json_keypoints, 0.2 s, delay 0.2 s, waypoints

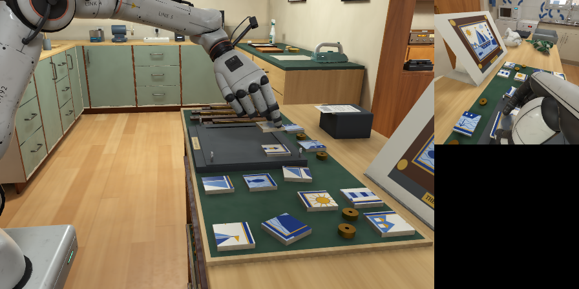R 669 259 97, 51 4 -86, 6 -100 -1, 18, tips 21 39 177, 22 93 178, 10 64 89, -14 61 79, -31 59 72. Base. Camera 421 -562 346, 12 93 -36, 99 -13 1
{"arm": {"points": [608.8, 254.4, 200.8, 668.4, 278.0, 97.5, 670.5, 239.6, 97.2], "thumb": [21.1, 38.9, 176.8], "index": [22.3, 93.3, 178.3], "middle": [9.6, 64.0, 88.8], "ring": [-14.4, 61.4, 79.0], "little": [-31.2, 59.3, 72.1]}, "base": [0.0, 0.0, 0.000]}

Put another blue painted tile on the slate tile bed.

{"arm": {"points": [604.0, 266.8, 195.3, 664.8, 279.6, 92.0, 664.9, 256.2, 91.8], "thumb": [23.1, 59.9, 170.8], "index": [24.3, 72.3, 172.3], "ring": [-14.9, 61.3, 79.0], "little": [-30.3, 58.9, 71.9]}, "base": [0.3, -0.6, 0.000]}
